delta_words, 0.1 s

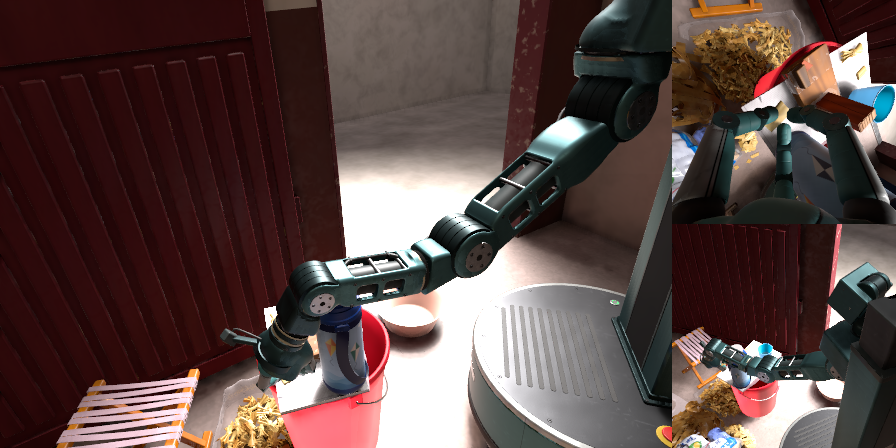R -151 576 537, -17 87 46, 66 -25 71, 13, tips 0 -17 151, 11 7 150, -12 7 151. Camera 979, -4 46 89, 100 9 0

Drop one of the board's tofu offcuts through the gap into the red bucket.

R left 23 up 29 away 25 tipnear 3 cw 2 tipright 1 close 1t500500500i500500500m501500500
